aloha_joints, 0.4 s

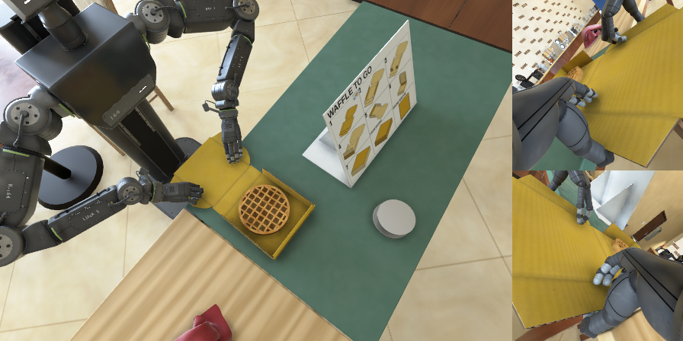R joints 60 63 -94 134 18 -37 51, 398 -98 3, 19 17 -97, 66 71 26, 32, tips 12 9 92, 17 50 94, 4 56 89, -10 49 83, -22 43 73. L joints 52 65 -85 133 27 -35 39, 398 107 1, 18 -17 -97, -63 74 -25, 68, tips 11 -9 91, 18 -89 104, 3 -90 105, -10 -90 102, -24 -88 86. Torso joints 647. Base. Camera 796 -167 826, -31 29 -91, 80 59 -8
[0.912, 1.134, -1.481, 2.328, 0.465, -0.609, 0.682, 0.84, 0.011, -0.009, 0.091, 0.018, -0.089, 0.104, 0.003, -0.090, 0.105, -0.010, -0.090, 0.102, -0.024, -0.088, 0.086, 1.049, 1.106, -1.643, 2.345, 0.323, -0.644, 0.888, 0.39, 0.012, 0.009, 0.092, 0.017, 0.050, 0.094, 0.004, 0.056, 0.089, -0.010, 0.049, 0.083, -0.022, 0.043, 0.073, 0.647, 0.000, 0.000, 0.000]

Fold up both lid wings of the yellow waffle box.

[1.159, 0.963, -1.532, 2.286, 0.903, -0.960, 0.542, 0.81, 0.013, -0.010, 0.091, 0.018, -0.089, 0.104, 0.004, -0.087, 0.107, -0.010, -0.090, 0.102, -0.023, -0.088, 0.085, 1.322, 0.927, -1.717, 2.293, 0.840, -0.923, 0.719, 0.43, 0.013, 0.010, 0.091, 0.018, 0.054, 0.096, 0.004, 0.059, 0.090, -0.010, 0.051, 0.085, -0.023, 0.045, 0.074, 0.647, 0.000, 0.000, 0.000]
